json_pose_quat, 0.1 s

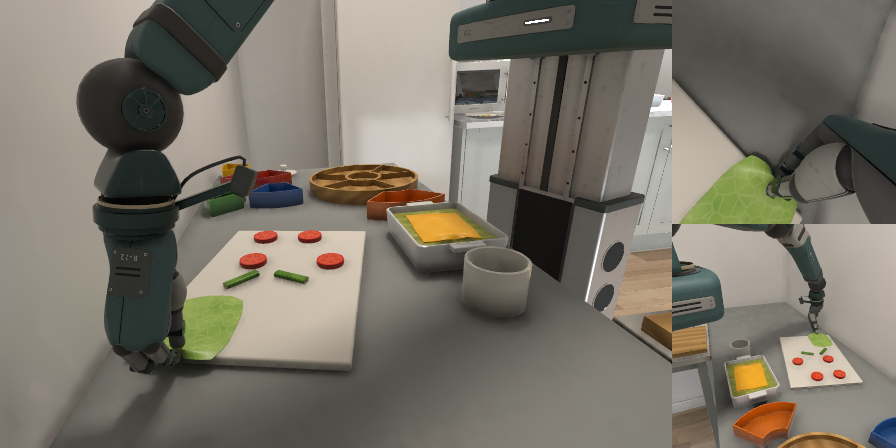R 672 136 31, -14 -50 -85, 46 73 -50, 0, tips 15 43 125, 16 59 127, 6 44 74. Base. Camera 653 513 283, -39 -85 -36, -90 43 -4
{"arm": {"position": [0.672, 0.136, 0.031], "rotation": [0.003, -0.248, -0.931, 0.270], "gripper": 0.000, "thumb": [0.015, 0.043, 0.125], "index": [0.016, 0.059, 0.127], "middle": [0.006, 0.044, 0.074]}, "base": [0.000, 0.000, 0.000]}

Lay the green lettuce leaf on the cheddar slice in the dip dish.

{"arm": {"position": [0.670, 0.132, 0.042], "rotation": [0.004, -0.248, -0.930, 0.270], "gripper": 0.001, "thumb": [0.015, 0.050, 0.122], "index": [0.017, 0.050, 0.124], "middle": [0.006, 0.044, 0.072]}}
